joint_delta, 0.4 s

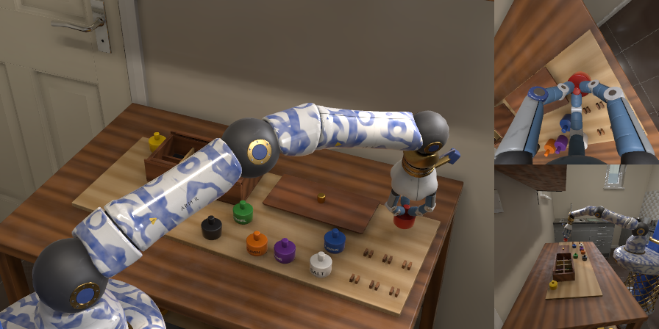R joints 31 65 -27 43 45 71 102, 623 -379 95, 30 13 -94, -87 -38 -33, 9, tips 0 -13 146, 12 7 147, -10 5 146. Torso joints 502. Base. Camera -532 -594 1050, 72 36 -60, 43 -90 -2

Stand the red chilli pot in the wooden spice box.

R504492528450473595382491t500509496i487492492m512494493 B500500500
